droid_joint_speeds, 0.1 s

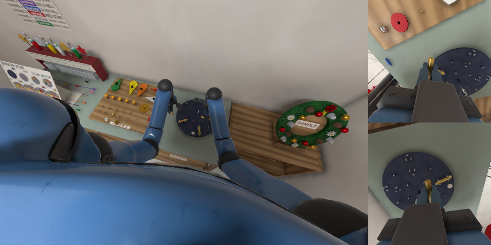R joints -25 22 87 0 -109 114, 518 -14 129, 0 0 -100, -100 -1 0, 12. L joints 2 13 99 0 -113 53, 505 230 129, 0 0 -100, 82 -58 0, 12. Torso joints 745. Base. Camera 91 16 851, 44 12 -89, 27 -96 0

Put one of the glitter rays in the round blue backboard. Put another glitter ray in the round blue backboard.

[0.00, 0.01, -0.03, 0.00, 0.01, 0.00, 1.00, 0.00, 0.01, -0.03, 0.00, 0.01, 0.00, 1.00, 0.000, 0.005, -0.030, 0.00]
